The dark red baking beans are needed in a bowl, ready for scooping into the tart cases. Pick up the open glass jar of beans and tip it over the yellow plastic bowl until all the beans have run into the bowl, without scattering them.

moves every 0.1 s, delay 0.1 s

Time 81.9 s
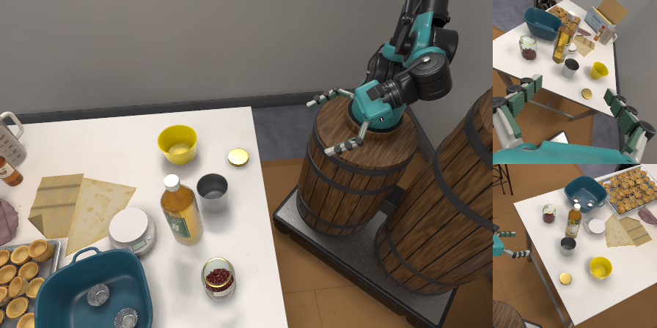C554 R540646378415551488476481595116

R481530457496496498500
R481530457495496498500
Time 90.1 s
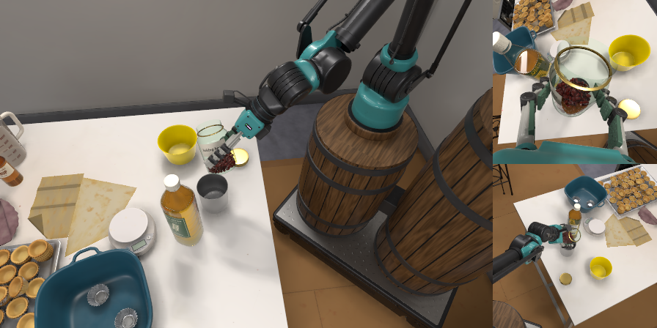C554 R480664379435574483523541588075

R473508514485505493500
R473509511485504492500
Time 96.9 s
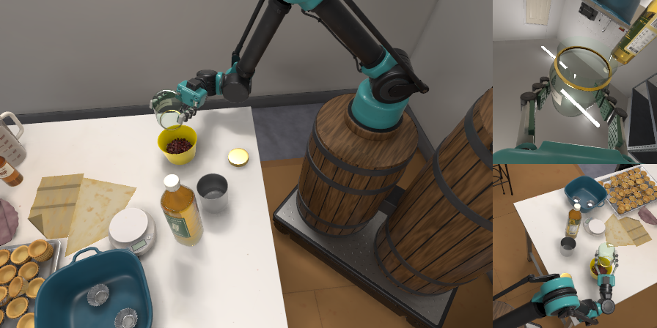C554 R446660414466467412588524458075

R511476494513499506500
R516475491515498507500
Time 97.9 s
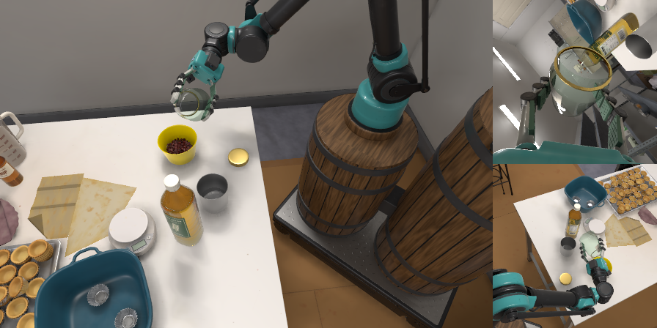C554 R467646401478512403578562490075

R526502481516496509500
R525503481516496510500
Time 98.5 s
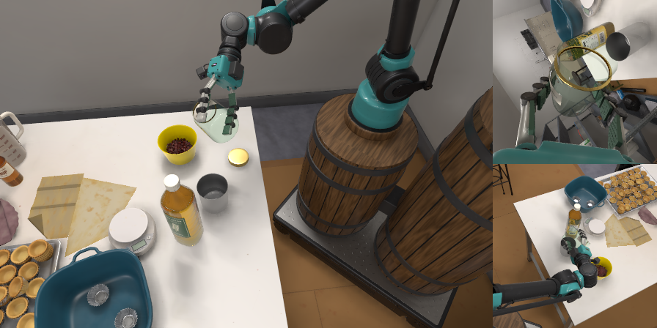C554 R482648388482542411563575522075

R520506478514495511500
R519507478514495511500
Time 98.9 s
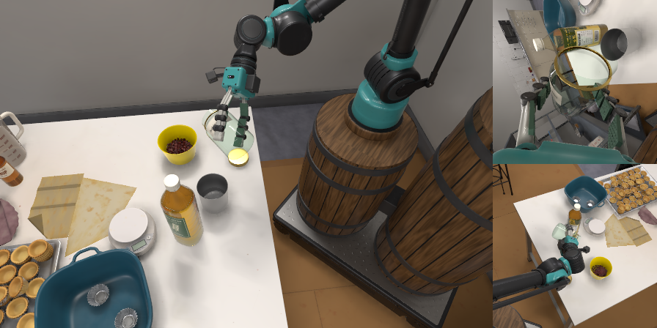C554 R491651378480558421548576544075

R515508476513495512500
R514508475513495512500
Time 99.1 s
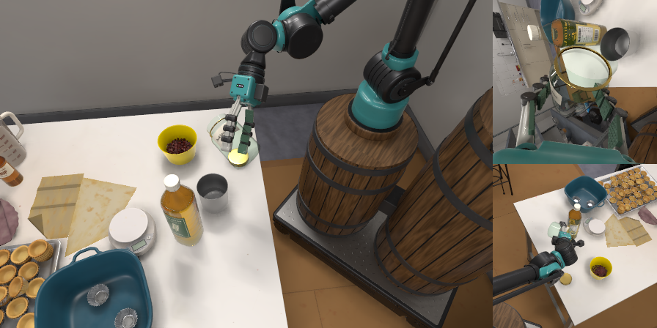C554 R495653371477565428537574556075

R513509475513495513500
R511510475512494513500
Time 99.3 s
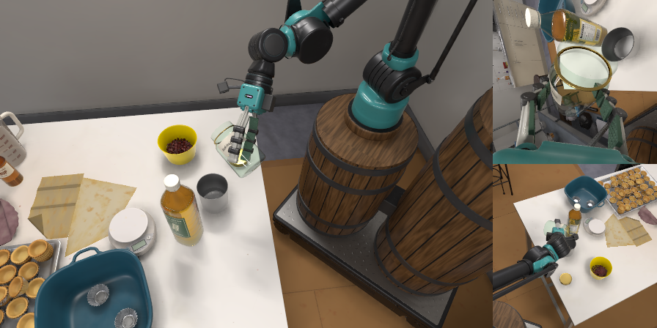C554 R497654367474569432530572562075

R509511474512494513500
R507511473512494513500
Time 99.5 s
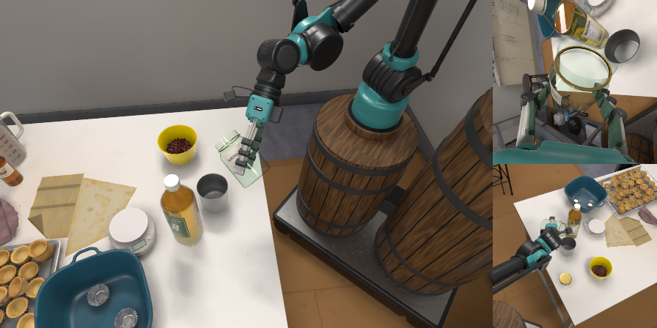C554 R499657362470572438520568570075

R506511473512494513500
R504512473511494513500
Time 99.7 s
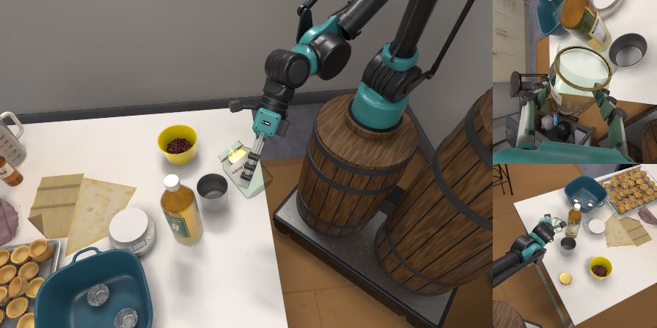C554 R501659356465575444510563577075

R501513473511495514500
R499513472511495514500
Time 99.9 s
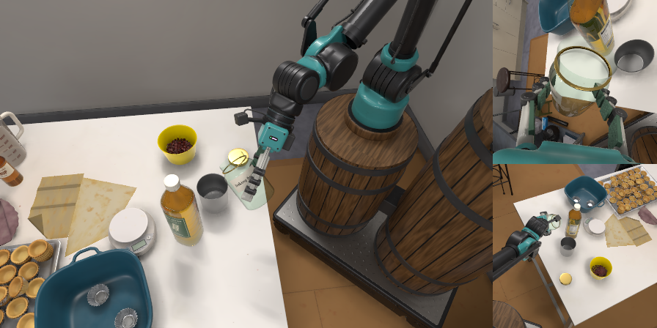C554 R501662350460576449501556583075

R498513473511494514500
R496514474510494515500
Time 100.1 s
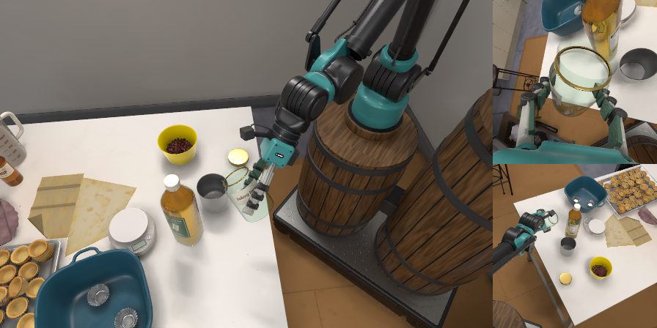C554 R501665342452575455490546588075

R494515474509494515500
R492516474510495515500
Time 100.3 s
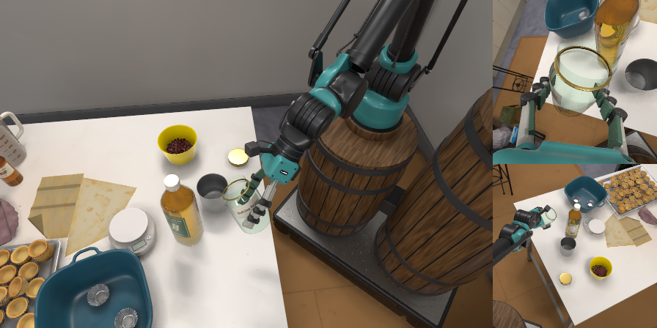C554 R500668338447573457483540590075

R490516475510495515500
R489517475509495516500
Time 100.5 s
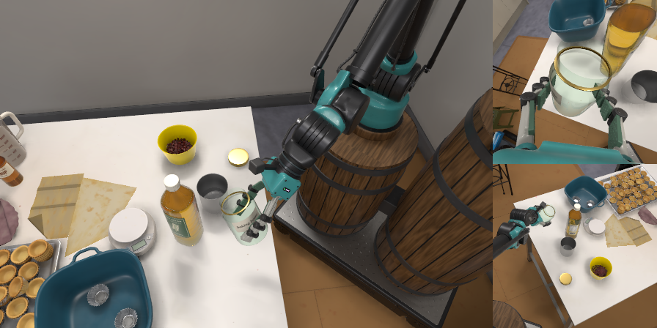C554 R498671332441570460475531592075

R488519476509495516500
R487520477509496516500
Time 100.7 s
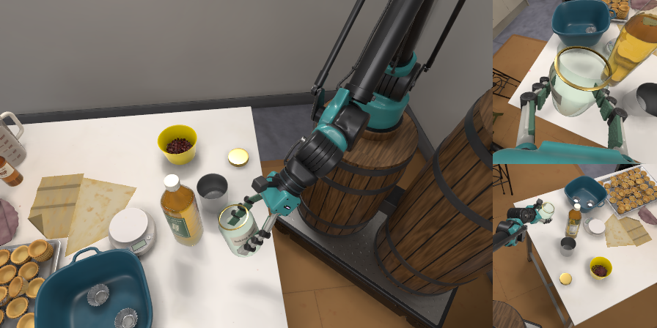C554 R495675326434565463468521593075

R485523478508496515500
R484527478506496512500
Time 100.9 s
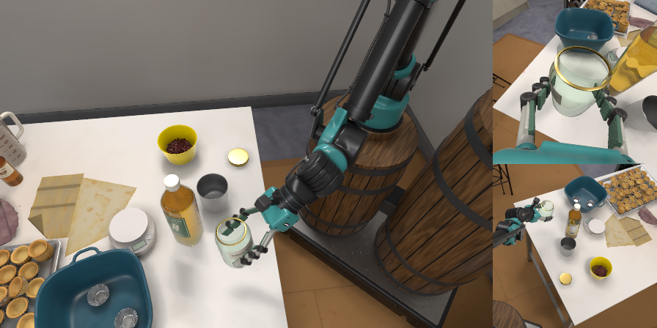C554 R491681320426558465462508592075

R483533479503497507500
R483538482
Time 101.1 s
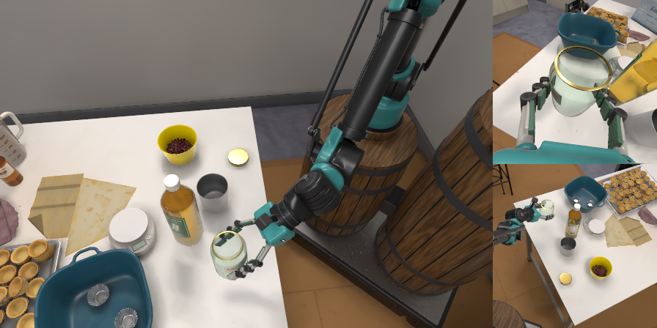C554 R487687315423553465459501591075

R487536487
R493530493
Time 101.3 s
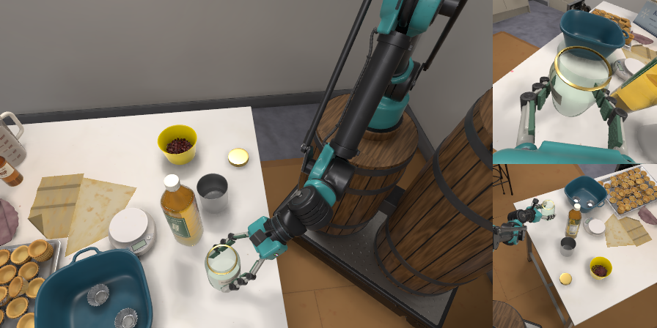C554 R484694312422552465459500591075

R498523497
R500517499
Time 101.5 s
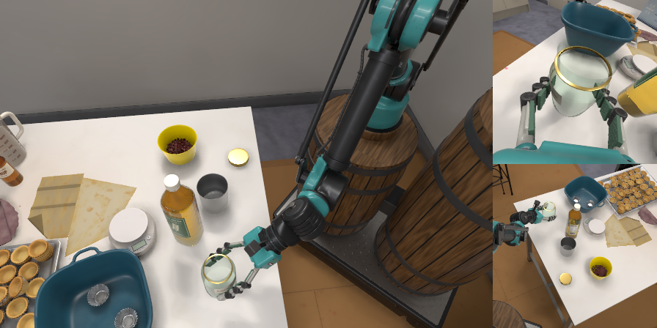C554 R482700310422552465459500591075

R500509500
hold
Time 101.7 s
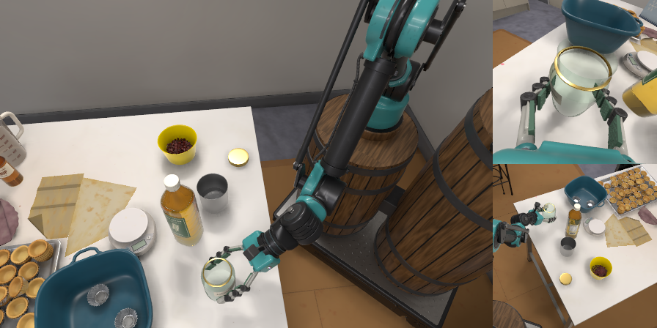C554 R482705309422552465459500591076

R501501501500500500500
hold
R501500500
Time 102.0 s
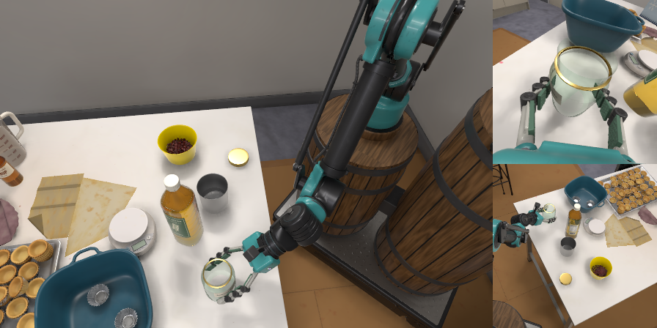C554 R482705309423553465459500591075

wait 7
R501500501500500500540
hold
hold
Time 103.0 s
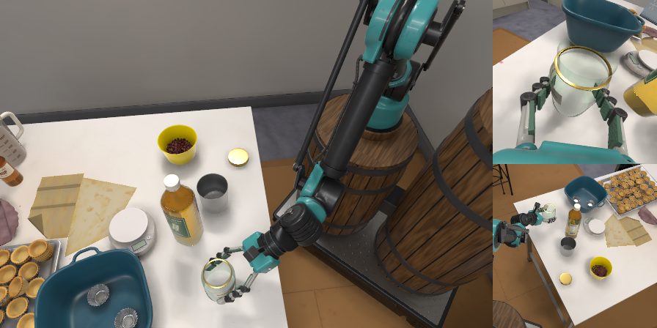C554 R482705309423553465459500591075

R500500500
hold
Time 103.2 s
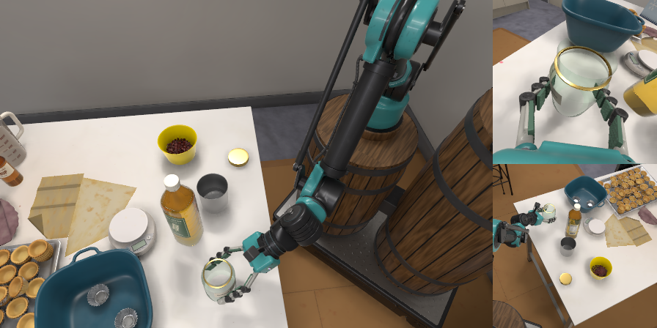C554 R482705309423553465459500591086

hold
hold
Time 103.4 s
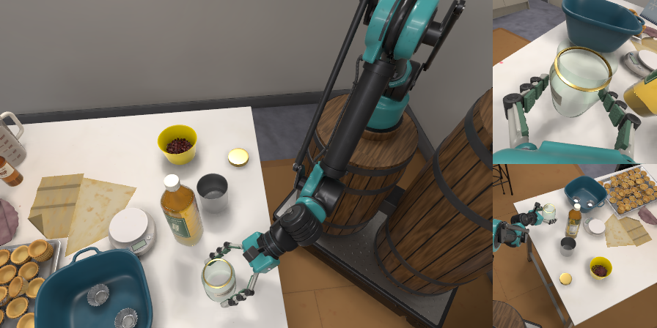C554 R482705309423553465459500591104

hold
hold
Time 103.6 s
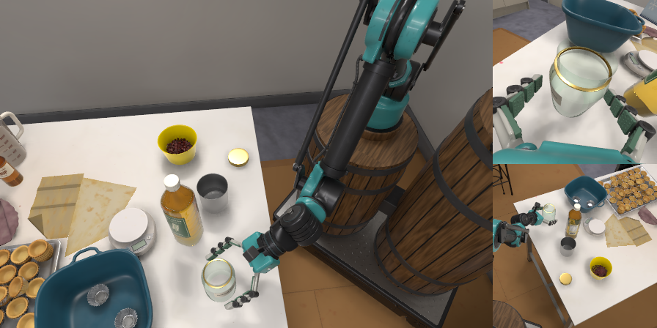C554 R482705309423553465459500591116

R505498503
R512493506
R521486510
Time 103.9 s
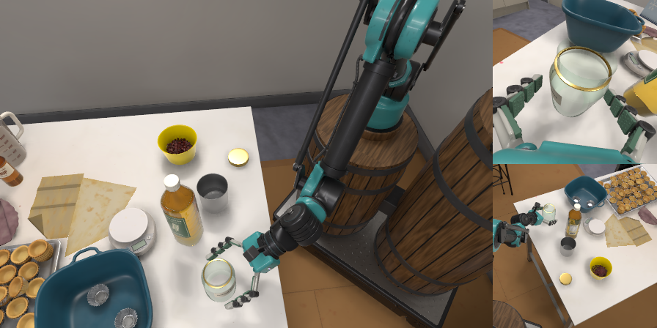C554 R483704310423553465459500591116

R528479513
R531474515
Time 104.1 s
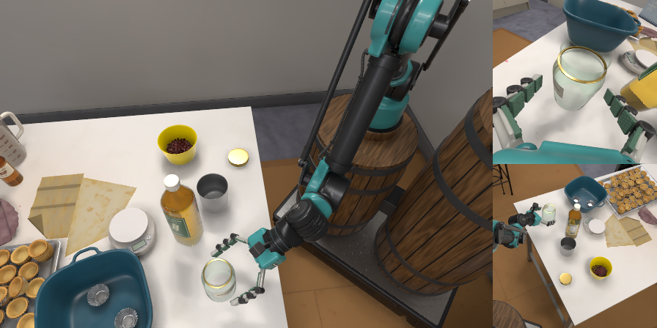C554 R487702312423553465459500591116

R532470515
R530469514
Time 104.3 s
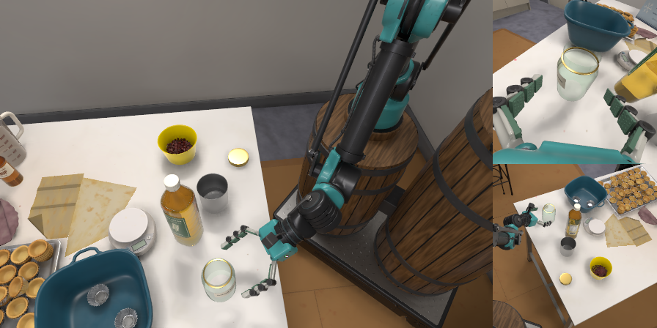C554 R493696315423553465459500591116

R528469512
R522472511
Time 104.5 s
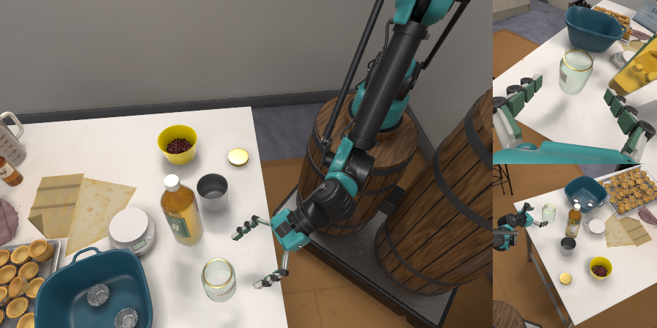C554 R502687318423553465459500591116

R518477508
R512483506
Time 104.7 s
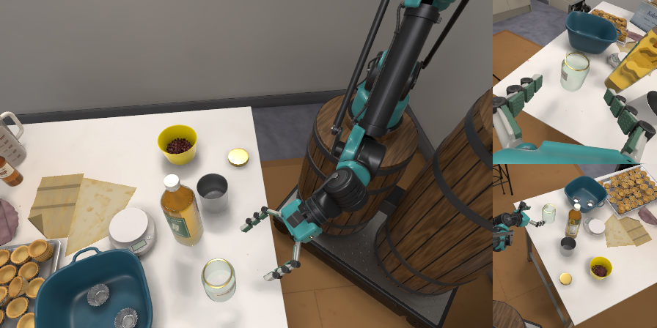C554 R505683320423553465459500591116

R508488504
R505493502
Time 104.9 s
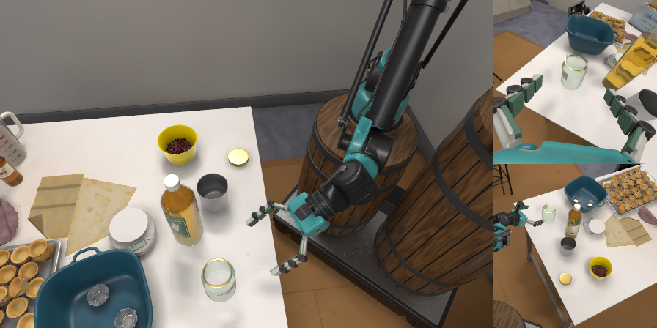C554 R508679321423553465459500591116

hold
R501500501
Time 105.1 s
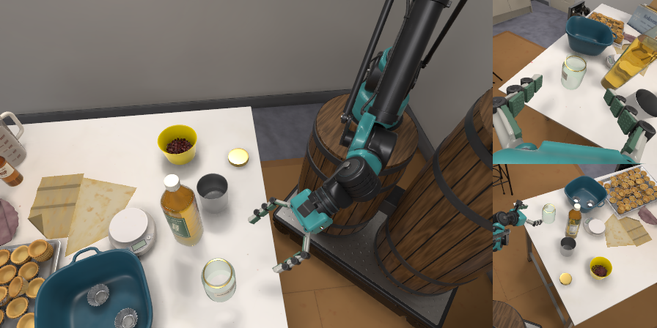C554 R509677322423553465459500591116

hold
hold
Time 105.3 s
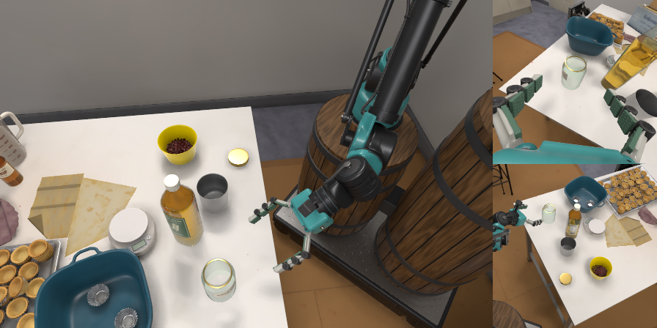C554 R509677322423553465459500591116

hold
hold
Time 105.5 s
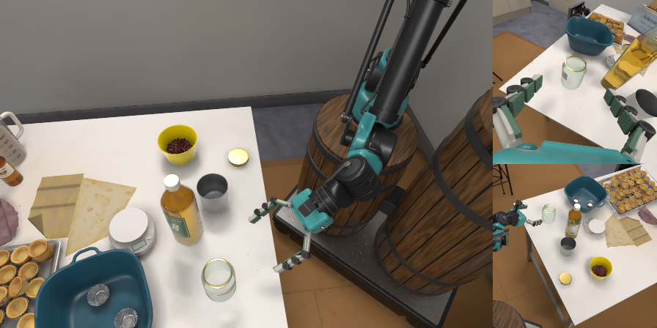C554 R509677322423553465459500591116

hold
hold
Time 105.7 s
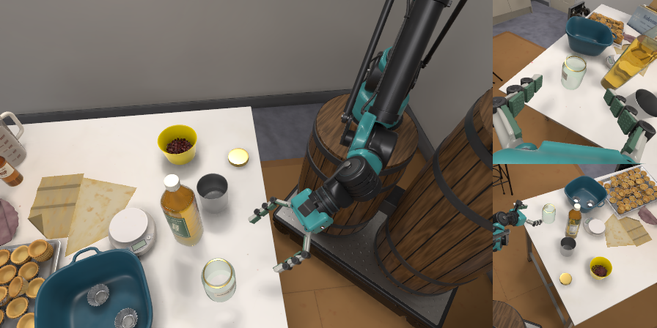C554 R509677322423553465459500591116

hold
hold
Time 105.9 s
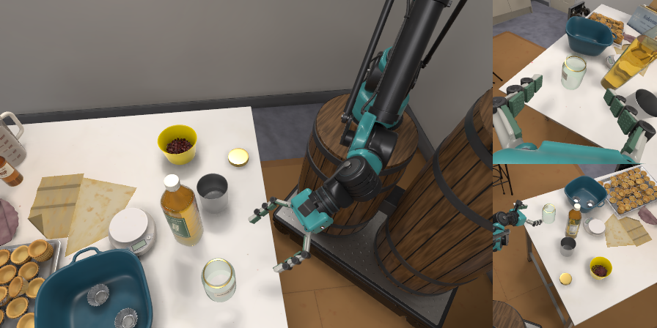C554 R509677322423553465459500591116

done
